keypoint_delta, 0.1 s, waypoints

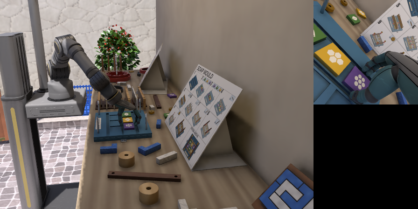R -118 449 1097, 1 100 0, 98 -1 18, 46, tips 13 9 105, 18 68 105, 4 68 105. Base. Camera 490, 0 32 95, 100 0 0

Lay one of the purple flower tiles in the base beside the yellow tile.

R504454507494501499503501500t499500500i500500500m500499500 B500500500
